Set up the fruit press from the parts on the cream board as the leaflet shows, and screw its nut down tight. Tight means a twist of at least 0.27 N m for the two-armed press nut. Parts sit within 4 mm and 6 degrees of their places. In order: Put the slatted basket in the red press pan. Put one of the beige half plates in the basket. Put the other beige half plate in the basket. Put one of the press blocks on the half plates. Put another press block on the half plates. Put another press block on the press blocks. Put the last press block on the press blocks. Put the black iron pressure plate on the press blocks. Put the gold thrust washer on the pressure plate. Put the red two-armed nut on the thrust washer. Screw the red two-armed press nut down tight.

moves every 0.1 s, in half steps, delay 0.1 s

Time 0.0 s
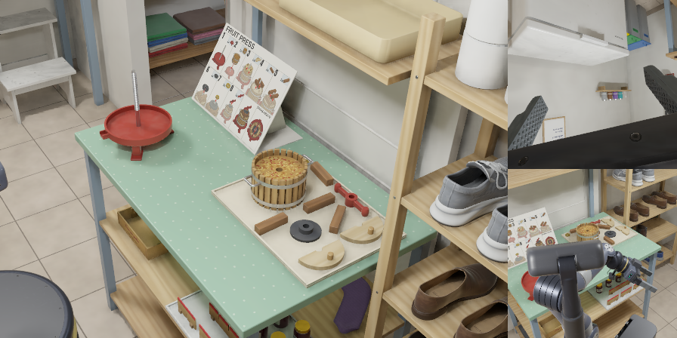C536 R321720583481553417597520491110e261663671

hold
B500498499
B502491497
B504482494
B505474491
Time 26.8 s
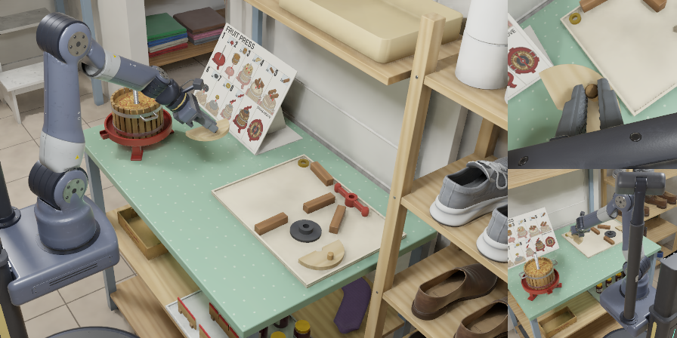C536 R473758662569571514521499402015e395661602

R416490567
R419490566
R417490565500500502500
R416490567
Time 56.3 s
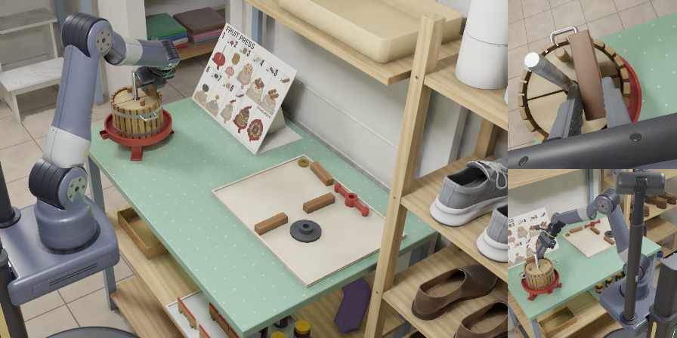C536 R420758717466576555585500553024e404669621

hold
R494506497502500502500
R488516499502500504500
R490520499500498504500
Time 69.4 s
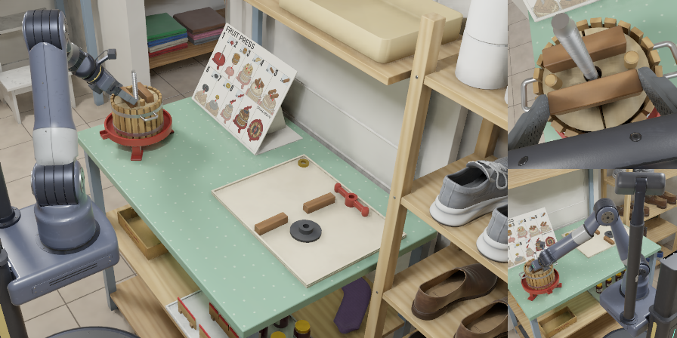C536 R406763713559573535553498415099e379668626

hold
R500498498
R496492496
R485480488502502502500
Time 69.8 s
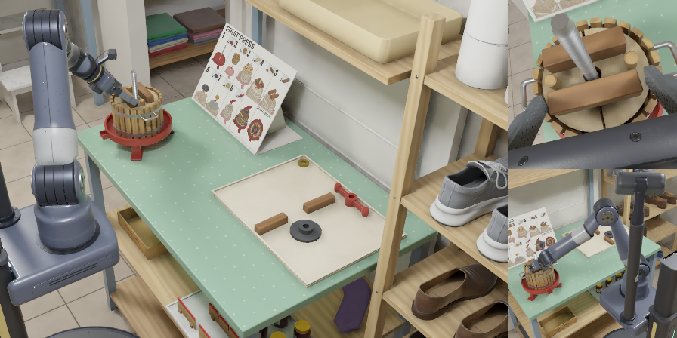C536 R406763713559573535553498415110e379668626

R478468478
R479460468
R495454455
R523454440498498502500
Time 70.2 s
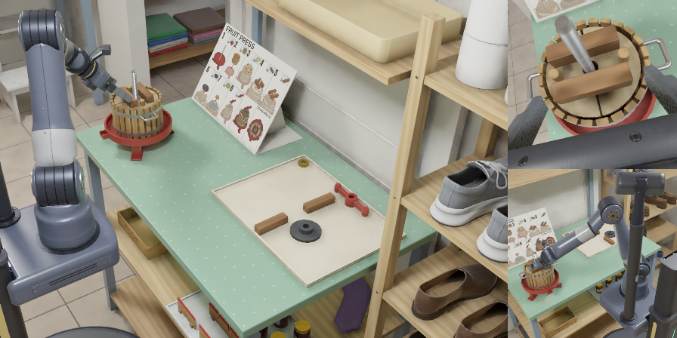C536 R402757709558573535552499415110e378665619

R548460427
R562470424498498502500
R570478425498498502500
R576482426498498504500
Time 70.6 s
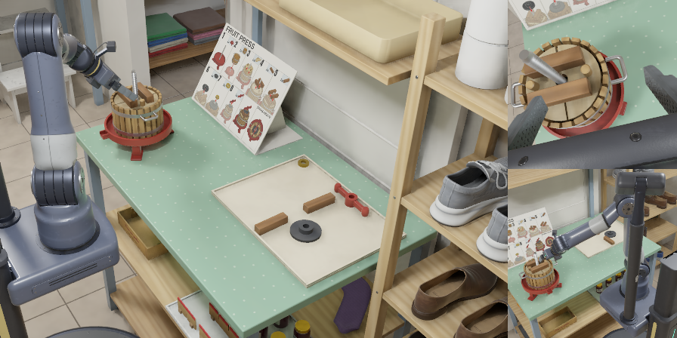C536 R410749695557574536554499416110e382660602

R580484428
R580488430500498502500
R580492432498498502460
R582494430498500500460
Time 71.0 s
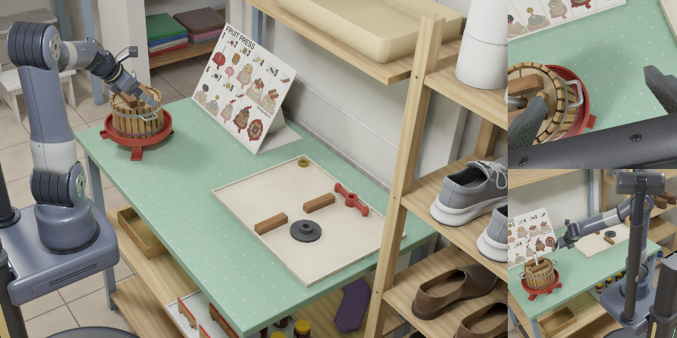C536 R427746679554576536555500417110e383659586

R582498430498500500460
R580500430498498500460
R580502432498500500460
R582508428498500500464
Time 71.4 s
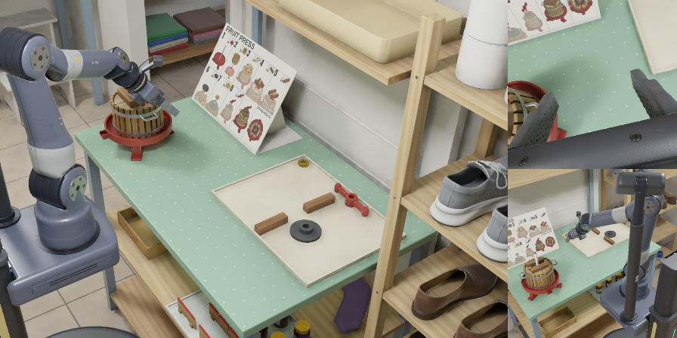C536 R445745665553577536557500418079e378659578

R580512430
R578516430498500500500
R576522430
R572528429
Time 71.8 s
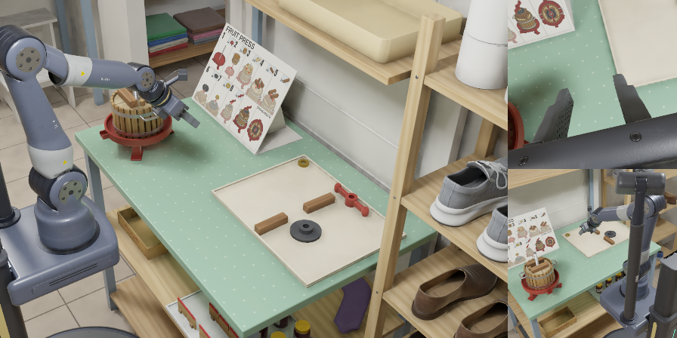C536 R462748649552578536557500418043e376659580

R568534429498500502500
R566540429
R564546430
R560552432498500500500
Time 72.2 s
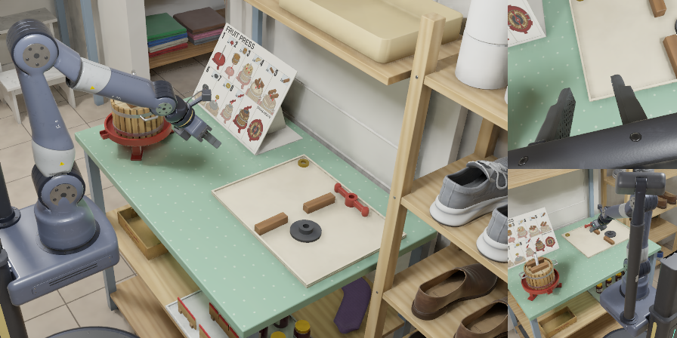C536 R477755634550578536558501418043e384659586

R556558432
R554562431498500500500
R549566433
R545570434498500500500
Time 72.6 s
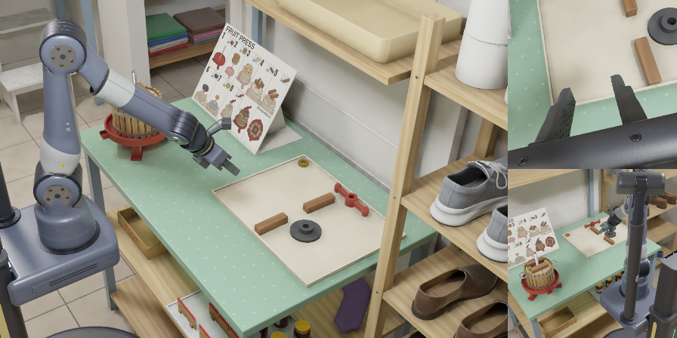C536 R489767620550578536558501418043e401661589

R543570436
R541570438498500500500
R536564446
R525550458
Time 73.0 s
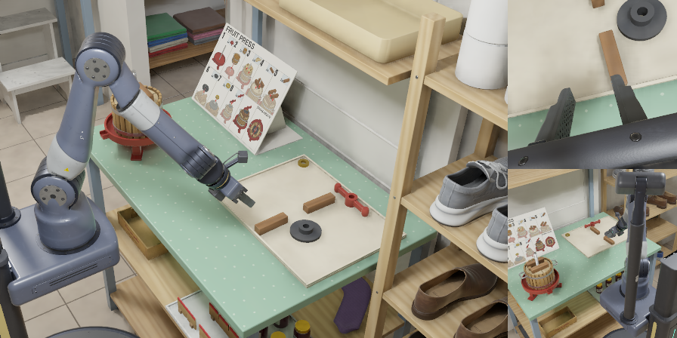C536 R499782606550579536558500419043e421667585

R515530473498500500500
R505514488
hold
hold
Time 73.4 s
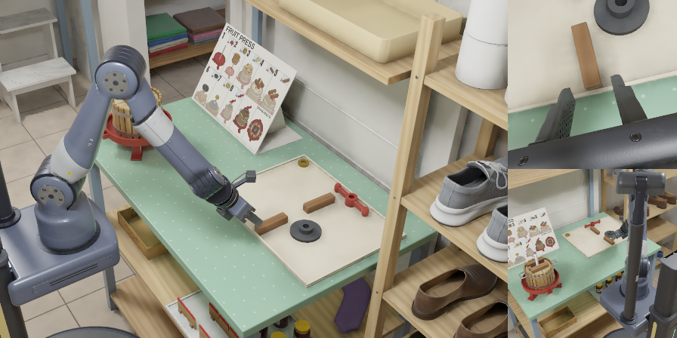C536 R503790600550579536558500419043e429672582

hold
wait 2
R498498502
hold
hold
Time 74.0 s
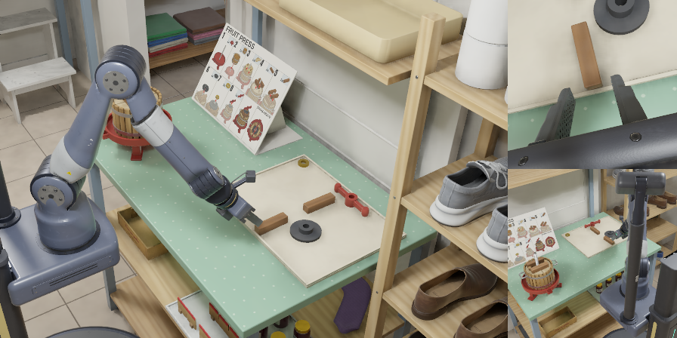C536 R503790600550579535558500419043e429672582

R498500500
hold
R500500500
R509512509
R520528520
R529540525502502500500
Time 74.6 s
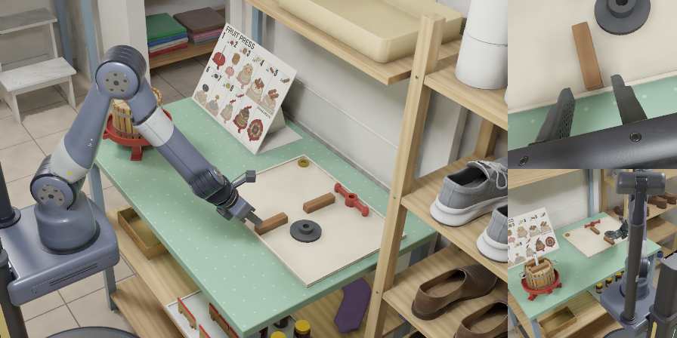C536 R504791601550579535558500419043e430672582

R532544524
R524536519
R517524512
R509514507
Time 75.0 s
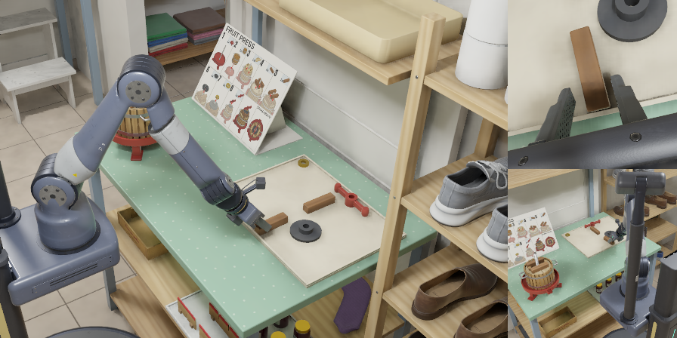C536 R510800606550579536557500418043e440679585

R504506502500500500460
R500500500500500500460
R500500500500500500460
hold
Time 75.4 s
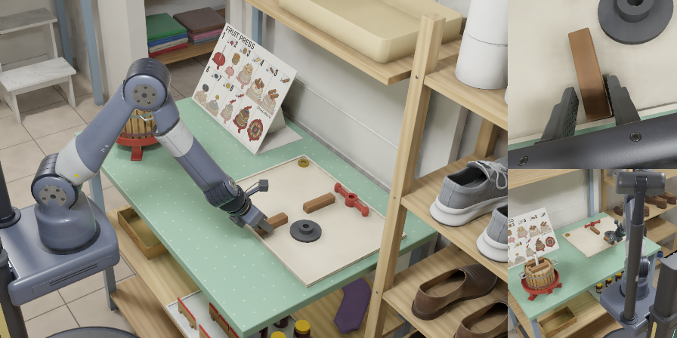C536 R512802607550579536557500418031e442681585

hold
hold
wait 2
R498480502
R496456504
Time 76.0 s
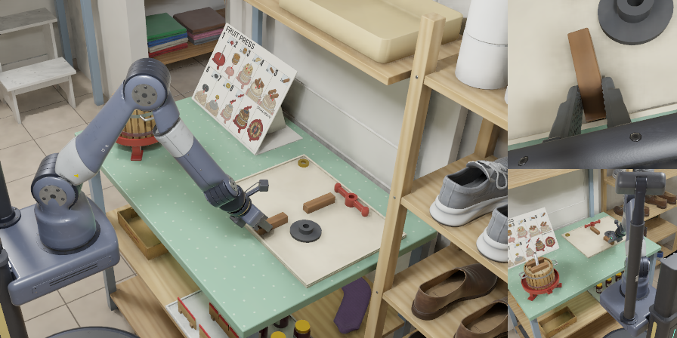C536 R512802607550579536557500418024e442681585

R489434513
R481422526500502500500
R469414541
R460416554500502500500
